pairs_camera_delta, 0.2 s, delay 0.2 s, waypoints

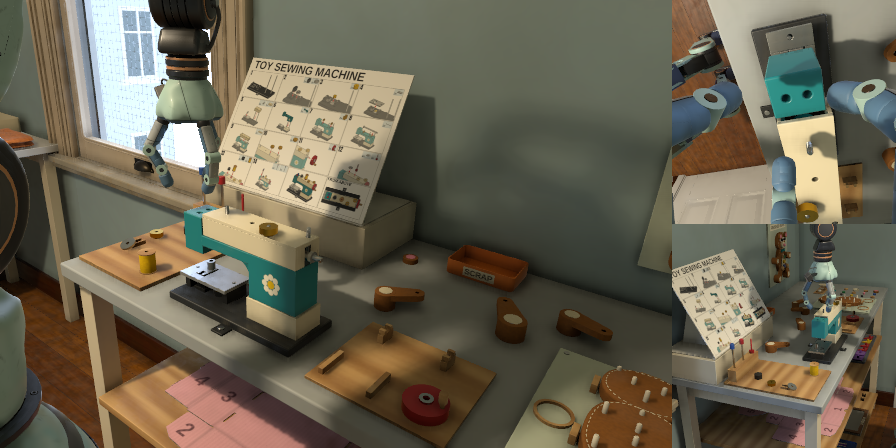R -219 -72 800, -4 93 36, 98 -4 21, 62, tips 0 -38 147, 34 20 147, -35 20 147. Base. Camera 435, 5 -93 -37

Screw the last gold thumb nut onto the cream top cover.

position x=-28 y=-6 z=+43 rotation rx=+1.3 ry=-19.2 rz=-7.2 grip=-22 thumb thumb_x=+0 thumb_y=+12 thumb_z=+0 index index_x=-11 index_y=-7 index_z=+0 middle middle_x=+11 middle_y=-6 middle_z=+0 | base forward=+0 left=+1 turn_left=+0.0
